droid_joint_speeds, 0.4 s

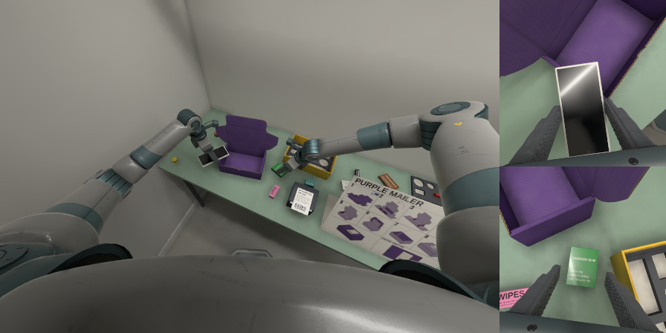R joints 80 34 -127 98 -128 33 -135, 604 -154 62, 26 26 -93, 70 -72 0, 75. L joints 39 33 -47 93 51 -89 -17, 631 219 113, 11 -14 -98, -84 -55 -2, 72. Torso joints 896. Base. Head 3 57. Camera 127 3 807, 54 3 -84, 5 -100 0

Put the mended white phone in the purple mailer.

[-0.01, 0.00, 0.01, 0.00, -0.03, 0.00, 0.01, 0.41, 0.10, -0.16, -0.20, 0.00, 0.06, -0.04, -0.44, 0.46, 0.000, 0.000, 0.000, 0.000, 0.00, 0.00]
